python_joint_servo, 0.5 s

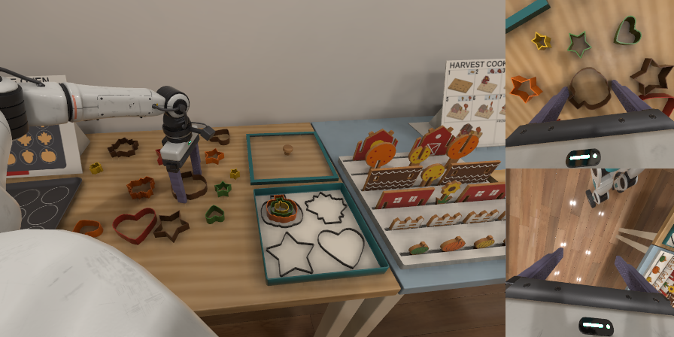R joints 155 78 -118 118 -61 115 -102, 300 -370 324, 0 0 -100, 56 83 0, 128. L joints 94 77 -112 82 -87 72 -57, 423 539 20, 0 0 -100, -88 -48 0, 106. Torso joints 400. Base. Head 40 40. Camera 135 55 528, 58 49 -64, 65 -76 0
right.servo_j([2.702, 1.357, -2.056, 2.056, -1.062, 2.010, -1.786])
right.gripper.move(0.128)
left.servo_j([1.636, 1.346, -1.962, 1.431, -1.510, 1.249, -0.993])
left.gripper.move(0.106)
torso.move(0.400)
base.move(0.000, 0.000, 0.000)
head.move(0.701, 0.699)

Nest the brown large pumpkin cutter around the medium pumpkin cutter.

left.servo_j([1.635, 1.348, -1.962, 1.433, -1.511, 1.248, -0.993])
left.gripper.move(0.084)
head.move(0.700, 0.699)
